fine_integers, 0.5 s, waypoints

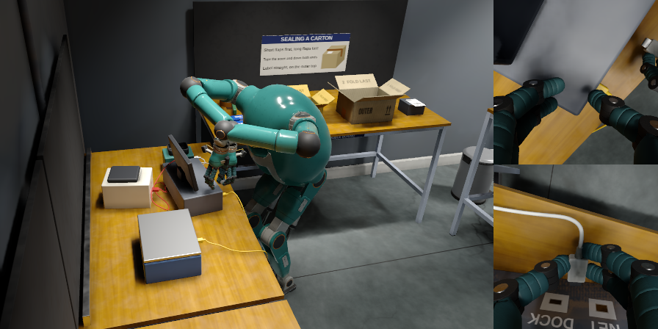R 392 111 52, 7 -7 -99, 4 100 -7, 9, tips 0 -12 144, 12 12 146, -12 15 147. L 495 196 123, 3 -17 -98, -96 -29 2, 26, tips 0 21 146, 12 -19 146, -12 -26 150. Base. Camera 1342 1477 1050, -54 -69 -48, -80 60 4
39243,11088,5232,544,30645,-1065,870,0,-1244,14355,1152,1214,14572,-1151,1458,14657,49520,19563,12339,24213,-17997,1970,2555,0,2055,14570,1152,-1856,14636,-1151,-2564,14964,0,0,0

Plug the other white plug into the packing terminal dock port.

39341,10903,5116,544,30648,-1060,0,0,1487,12729,1152,-1054,13477,-1151,-1165,13344,49557,19469,12700,24373,-17762,1967,2292,0,2070,14576,1151,-1889,14646,-1151,-1920,14701,-7,-17,0
